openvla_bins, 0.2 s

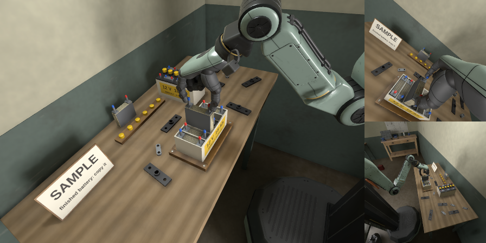R 47 -56 562, 10 70 70, -85 -31 43, 45, tips 20 13 149, 20 100 150, 8 54 76, -14 52 67. Base. Camera 539, -9 -71 -70

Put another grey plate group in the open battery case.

128 131 131 128 128 128 65 128 128 128 128 128 128 128 128 128 128 128 128 128 128 128
